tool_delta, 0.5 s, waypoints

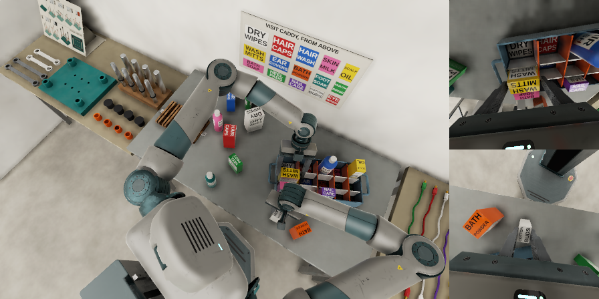R 186 1008 193, 0 100 0, -86 0 50, 33. L 247 984 354, -5 94 -34, 99 0 -14, 91. Base. Camera 1890, -3 90 43, 100 3 0

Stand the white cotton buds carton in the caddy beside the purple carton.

R500500491500500500497 L497500490500500500500 B500501500
